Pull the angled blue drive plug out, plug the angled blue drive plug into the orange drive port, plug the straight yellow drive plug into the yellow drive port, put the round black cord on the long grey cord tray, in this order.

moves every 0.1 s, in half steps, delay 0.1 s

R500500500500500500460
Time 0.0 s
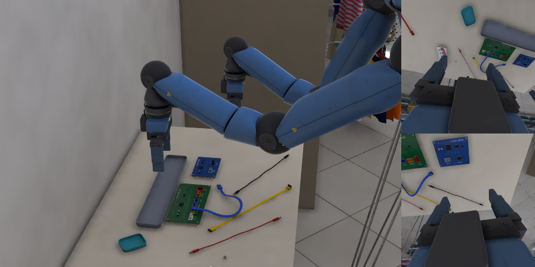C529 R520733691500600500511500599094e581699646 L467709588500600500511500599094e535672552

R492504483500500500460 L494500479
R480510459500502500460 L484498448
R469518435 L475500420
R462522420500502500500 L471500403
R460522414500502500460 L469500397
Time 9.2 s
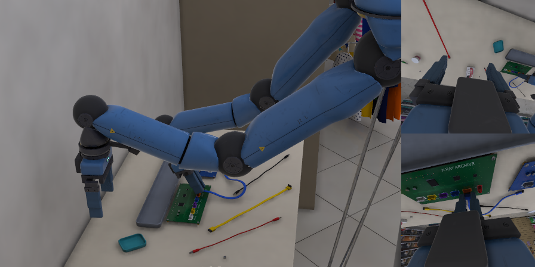C529 R491770643542590492519500598013e539688636 L435709541500600500511500599094e511672530

hold
hold
hold
R500510500
R500502500501500502510
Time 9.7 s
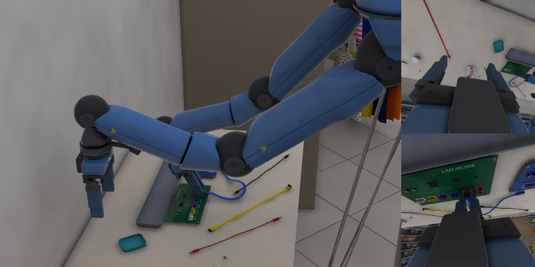C529 R490771643543590492519500598013e537687636 L435709541500600500511500599094e511672530

R500500500500500500508
R500498500
hold
hold
hold
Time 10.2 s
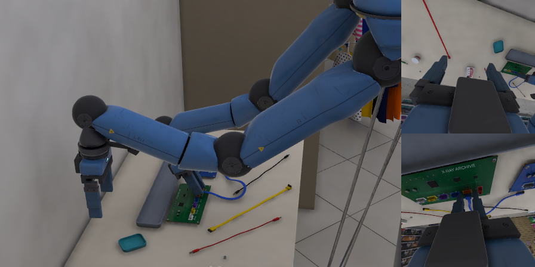C529 R490771643543590492519500598022e539688636 L434709541500600500511500599094e511672530

R500500500500500503500
R500502500502500512500
R500500500505500522500
R500498500507500528500
R500500500508500532500
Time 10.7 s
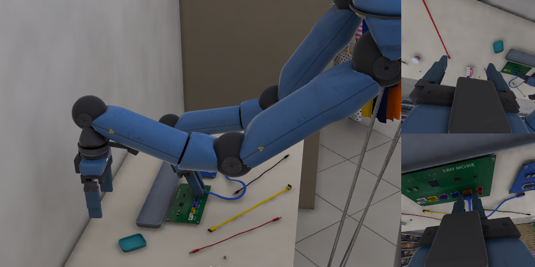C529 R490771643532595494519500598021e546693635 L434710542500600500511500599094e511672530

R500502500507500535500
R500504500506500533500
R500504500504500527500
R500504500503500520500
R500502500502500512500
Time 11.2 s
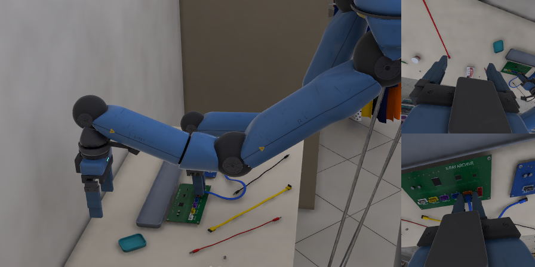C529 R490772643503600499519500598021e565702631 L435709542500600500511500599094e511672530

R500500500501500504500
hold
R500500500500500500479
hold
hold
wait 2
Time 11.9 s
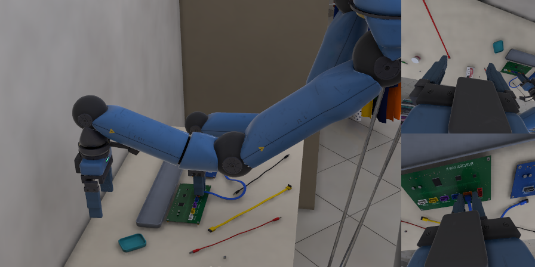C529 R490772643500600500519500598021e568703631 L435709542500600500511500599094e511672530

hold
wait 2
R500506500
R500510500
R500516500
R500520500
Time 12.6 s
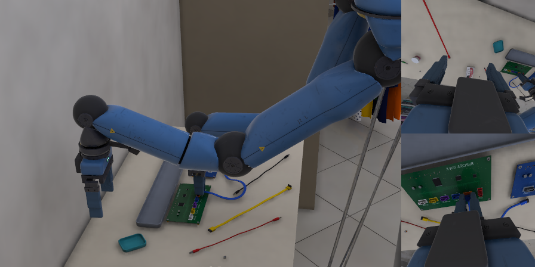C529 R490772643500600500519500598013e568703631 L435709541500600500511500599094e511672530

R500522500
hold
hold
R501508502
R500498500
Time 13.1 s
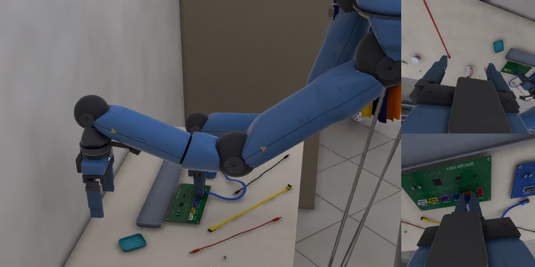C529 R490772643499600500519500598013e568703631 L435709541500600500511500599094e511672530

R500496500
hold
R500496500501500502500
hold
R500494500500500500512
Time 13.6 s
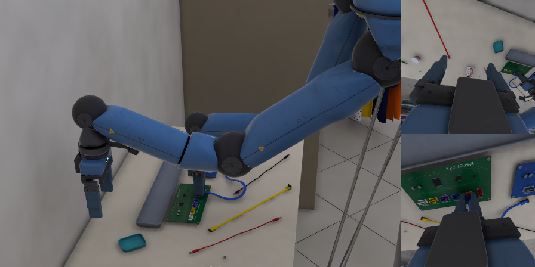C529 R490772643500600500519500598013e568703631 L435709541500600500511500599094e511672530

hold
hold
hold
hold
hold
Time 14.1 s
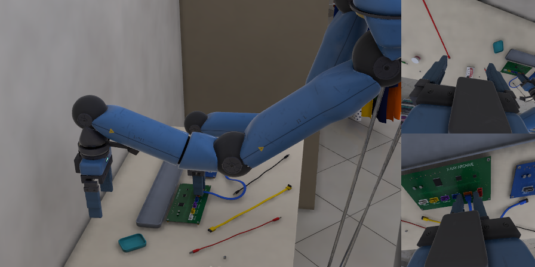C529 R490771643500600500519500598025e568703631 L435709542500600500511500599094e511672530

R502498499
R500472500
R500442500
R500422500
R503414500
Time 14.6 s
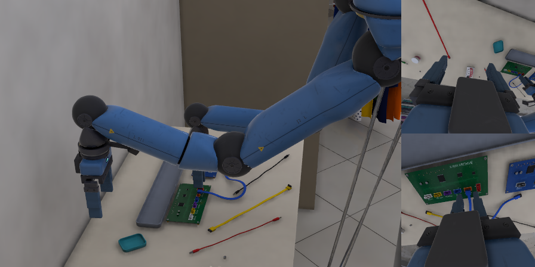C529 R490760643500600500519500598025e569703631 L434710542500600500511500599094e511672530

R503420500
R500436500
R500464500
hold
hold
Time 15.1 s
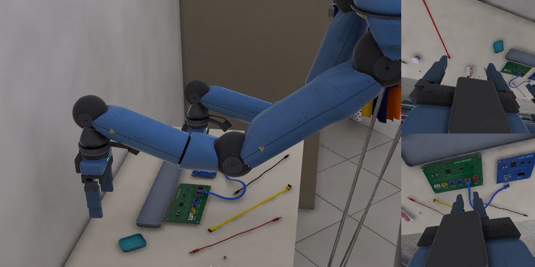C529 R490746643500600500519500598025e568703631 L435709542500600500511500599094e511672530

hold
hold
B492498500
B478495500
B463493500
B452491500
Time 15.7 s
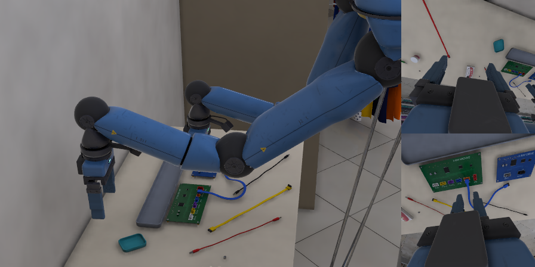C529 R493747643501600500519500598025e572703632 L437711542501600500511500599094e515672531

R516490500 B446489500
B446489500
B452490500
B462492500
B476495501
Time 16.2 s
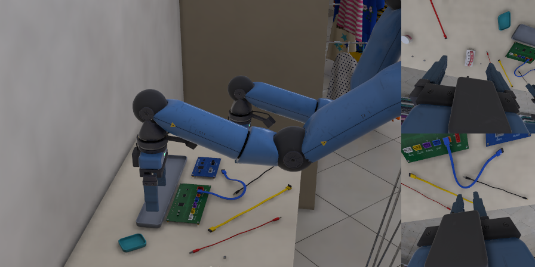C529 R524746646500600500519500598025e600703634 L469708545499600500511500599094e543672533

hold
hold
hold
hold
hold
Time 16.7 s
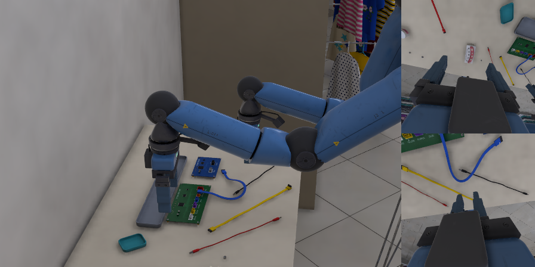C529 R528747646500600500519500598025e606703635 L472710545500600500511500599094e549672534

hold
hold
hold
hold
hold
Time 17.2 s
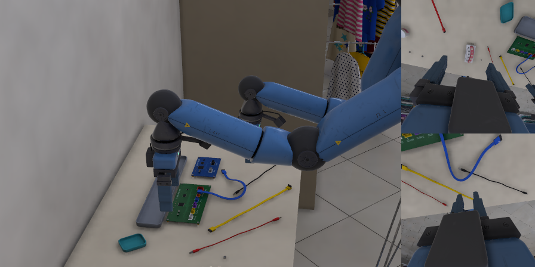C529 R529746646500600500519500598025e606703635 L473709545500600500511500599094e549672534

R497500492499510496507
R496500485498522491500
R495500481497528490500
R493502478496530488500
R490502477494532487500
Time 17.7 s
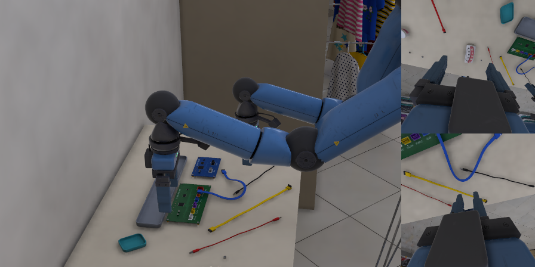C529 R527747643505600498532500595026e602702634 L473709545500600500511500599094e549672534

R487502477493534488500
R488502476493534488500
R490500475491532489500
R490500475491532489500
R490502475490532490500
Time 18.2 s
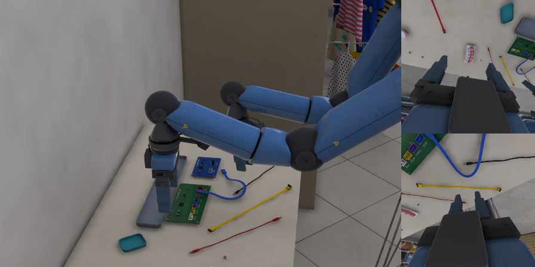C529 R524747637515598489560500580032e594698635 L473710545500600500511500599094e549672534

R487500474490532490500
R488500476490532490500
R487502474489532493500
R487502474488534494500
R487500474487534493500
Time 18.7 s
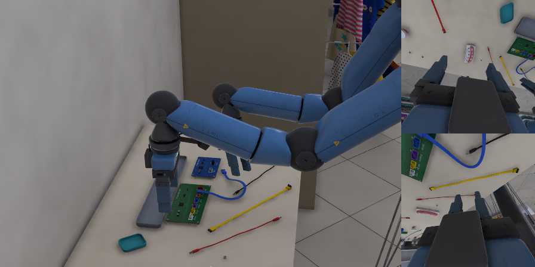C529 R521748630519595474582500558032e589696636 L473709545500600500511500599094e549672534

R486500476487532493500
R486500476486532496500
R484500474488532497500
R484500474488534497500
R484500474488534497500
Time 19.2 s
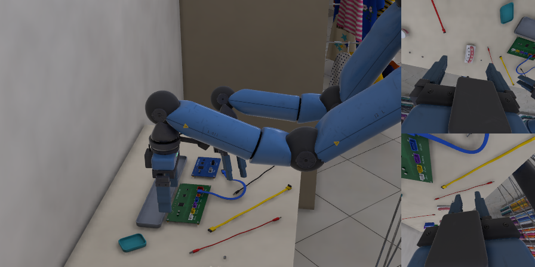C529 R517748623513590458596500529032e588696637 L473709545500600500511500599094e549672534

R484500477486532498500
R484500477484532500500
R483500475486532501500
R483500475486532501500
R483500475486534501500
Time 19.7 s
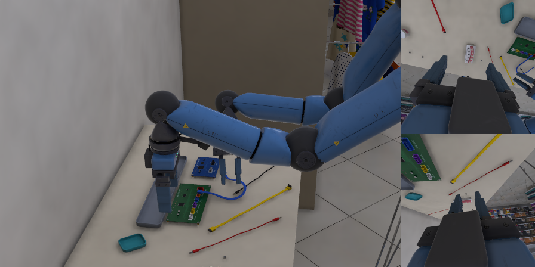C529 R512748616499583444600500498032e592697637 L473709545500600500511500599094e549672534

R481500477487534503500
R481500477485532504500
R483500478487532506500
R481500479487534506500
R481500479487534506500
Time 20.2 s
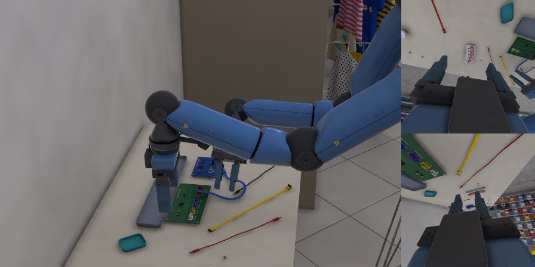C529 R507749609478575437594500467032e599700635 L473709545500600500511500599094e549672534

R481498479488532507500
R481500479489532509500
R481508479489532509500
R482522481489534509500
R483548482490532510500
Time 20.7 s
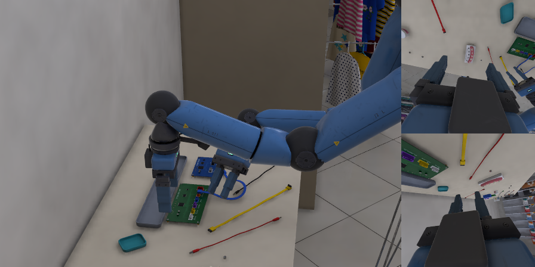C529 R501750603452564441578500437032e609704632 L473709545500600500511500599094e549672534

R483572485492528509500
R488572489495520507500
R493560495497514505500
R499534498
R500510500
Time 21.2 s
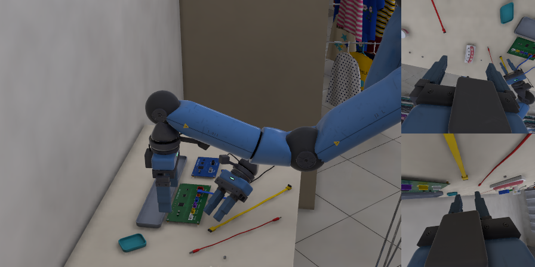C529 R497765600437558448564500423032e609704631 L473709545500600500511500599094e549672534

hold
hold
hold
R503512500500500500490
R503524500
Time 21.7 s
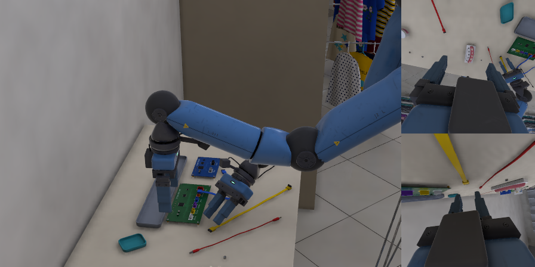C529 R498767600436557448563500423032e609704631 L473709545500600500511500599094e549672534

R501526502
R501524502
R501518502
R501510502
R500506500
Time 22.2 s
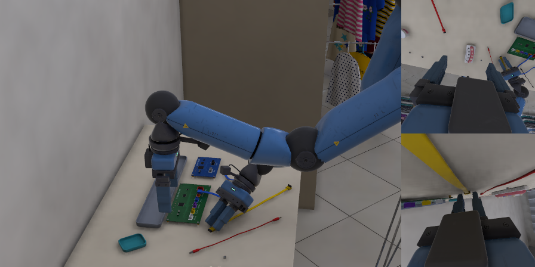C529 R498773600436557448563500423022e606703631 L473709545500600500511500599094e549672534

hold
hold
R500502500500498500478
hold
hold
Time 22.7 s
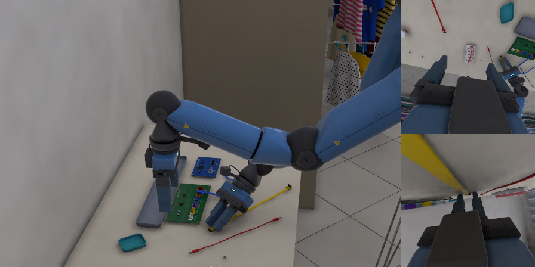C529 R498774600437557448564500423022e606703631 L473709545500600500511500599094e549672534

hold
hold
hold
hold
hold
R499488498505500493500
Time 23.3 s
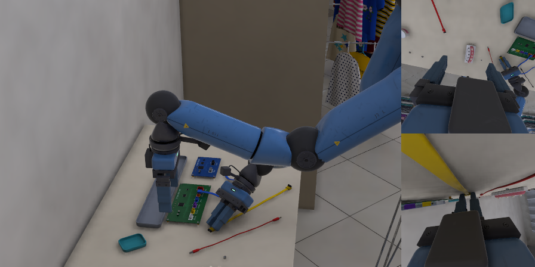C529 R498774600437557447564500423013e606703631 L473709545500600500511500599094e549672534

R499474498508500488500
R498464497515500480500
R499464496521500475500
R498464497524500473500
R497464500523500471500
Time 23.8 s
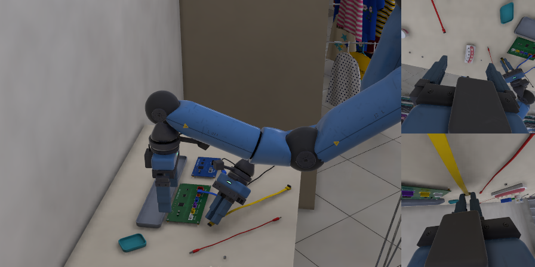C529 R498767600446571455564500423013e606703630 L473709545500600500511500599094e549672534

R497462500523500471500
R497460500523500471500
R499460498525502470500
R498460497525500470500
R498460497522500470500
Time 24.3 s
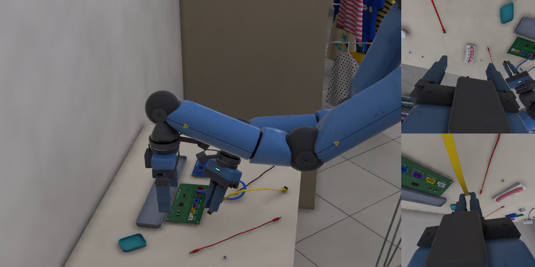C529 R497757600467591473563500423013e596699626 L473709545500600500511500599094e549672534

R499458496522500470500
R499456496525498470500
R499452498523498471500
R499436498518500475500
R499420498513500482500
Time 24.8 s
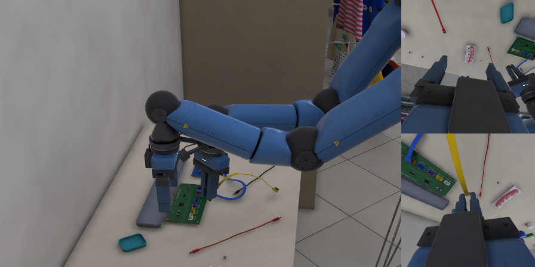C529 R496743599496600497564500423013e576686618 L473709545500600500511500599094e549672534

R498416501511492488500
R499422506507484492500
R497452510502474496500
R496484511502468499500
R494500512502464499500
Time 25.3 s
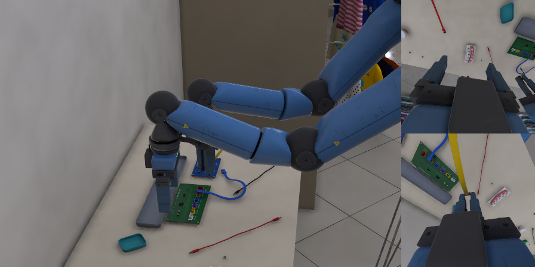C529 R496725600503600504574500433013e570681616 L473709545500600500511500599094e549672534

R494504512500462500500
R494504512500464500500
R496504514500464500500
R496502514500464500500
R494502512500464500500
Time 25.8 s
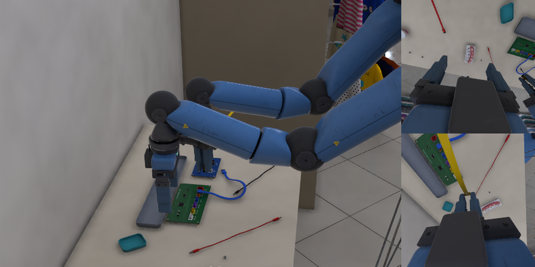C529 R494726604502600505593500463013e570681618 L473709545500600500511500599094e549672534

R494502512500464500500
R494502512500462500500
R494502512501462502500
R494502512501464502500
R494502512502464499500
